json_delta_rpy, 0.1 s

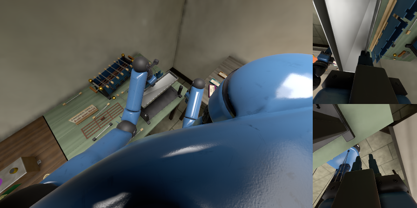R 326 -422 26, 0 0 -100, 0 -100 0, 24. L 474 -181 208, 13 -28 -95, 95 30 4, 2. Base. Camera 86 -27 770, 39 -18 -90, -42 -91 0

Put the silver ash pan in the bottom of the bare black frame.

{"left": {"position": {"x": -2.4, "y": -2.2, "z": -16.8}, "rotation": {"roll": 0.1, "pitch": 0.3, "yaw": -0.1}, "grip": 0.00}}
